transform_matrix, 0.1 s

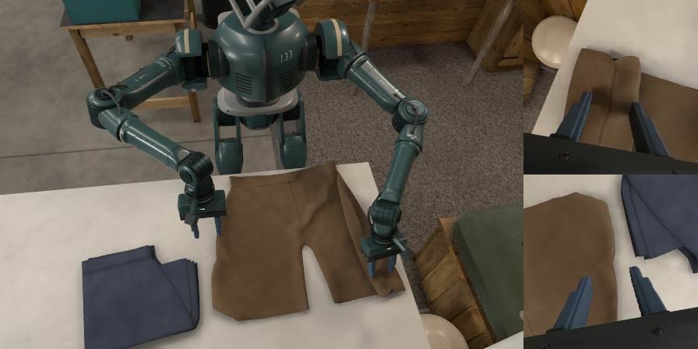R 553 -200 184, 26 1 -97, 0 -100 -1, 46. L 652 268 32, 37 7 -93, 16 -99 -1, 47. Base. Camera 1025 -118 1086, -57 7 -82, 12 99 0
right matrix: 0.967 -0.002 0.256 0.553 -0.004 -1.000 0.008 -0.200 0.256 -0.009 -0.967 0.184; gripper: 0.046
left matrix: 0.915 0.164 0.369 0.652 0.149 -0.986 0.070 0.268 0.376 -0.009 -0.927 0.032; gripper: 0.047
base: 0.000 0.000 0.000

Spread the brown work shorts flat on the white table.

left matrix: 0.915 0.164 0.369 0.653 0.148 -0.986 0.070 0.267 0.376 -0.009 -0.927 0.026
